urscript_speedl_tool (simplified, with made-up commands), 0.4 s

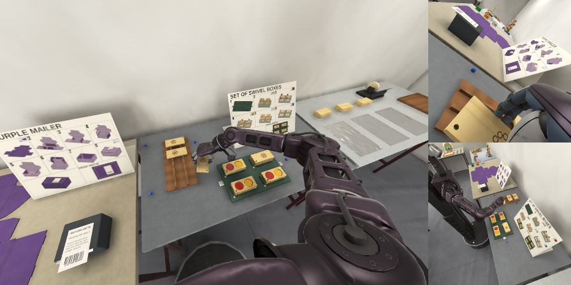R -55 545 357, -20 98 -1, -98 -20 -7, 47, tips 13 7 105, 20 66 106, 5 66 106, -9 35 47, -18 35 43. Base. Camera 645, 0 76 66, 100 0 0

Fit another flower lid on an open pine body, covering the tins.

speedl(in_tool([0.028, -0.208, -0.046, 0.14, -0.14, 0.81]), a=5)
rq_move(155)
set_thumb([-0.002, -0.014, 0.005])
set_index([0.000, 0.006, 0.002])
set_middle([0.001, 0.007, 0.002])
set_ring([0.000, 0.000, 0.000])
set_little([0.000, 0.000, 0.000])
set_base([0.000, 0.000, 0.000])
